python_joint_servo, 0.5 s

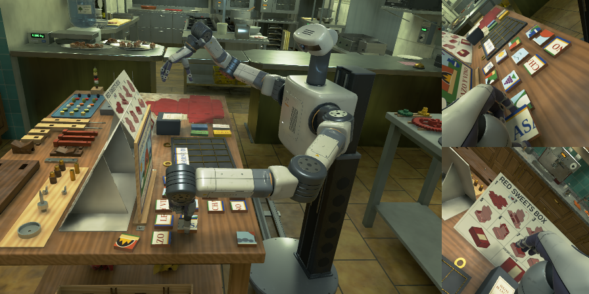R joints 97 62 -59 104 -102 97 -142, 534 -324 283, 0 0 -100, 100 0 0, 96, tips 15 -12 123, 21 106 124, 4 106 125, -13 107 122, -28 104 102. L joints 81 49 -73 52 116 -98 -94, 591 378 51, 0 0 -100, 18 98 0, 31, tips 15 -15 124, 15 -79 126, 6 -44 66, -10 -40 59, -21 -40 53. Torso joints 607. Base. Camera 718 1161 667, -24 -87 -43, -97 23 6
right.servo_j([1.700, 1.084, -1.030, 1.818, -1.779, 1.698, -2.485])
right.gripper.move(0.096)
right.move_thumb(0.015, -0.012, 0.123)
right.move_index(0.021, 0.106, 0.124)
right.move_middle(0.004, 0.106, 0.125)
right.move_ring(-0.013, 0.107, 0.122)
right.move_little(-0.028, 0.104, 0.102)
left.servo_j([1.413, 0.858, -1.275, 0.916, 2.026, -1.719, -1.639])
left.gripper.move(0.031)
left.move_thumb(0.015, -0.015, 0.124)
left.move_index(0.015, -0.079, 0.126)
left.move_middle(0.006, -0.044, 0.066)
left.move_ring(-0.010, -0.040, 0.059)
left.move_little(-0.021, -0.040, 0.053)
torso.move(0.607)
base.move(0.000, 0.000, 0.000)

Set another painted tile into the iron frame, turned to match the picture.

right.servo_j([1.701, 1.084, -1.030, 1.818, -1.779, 1.699, -2.486])
left.servo_j([1.386, 0.946, -1.272, 1.431, 1.976, -1.311, -0.968])
left.gripper.move(0.017)
left.move_thumb(0.016, -0.031, 0.122)
left.move_index(0.017, -0.063, 0.123)
left.move_middle(0.006, -0.045, 0.063)
left.move_ring(-0.011, -0.042, 0.057)
left.move_little(-0.021, -0.041, 0.052)
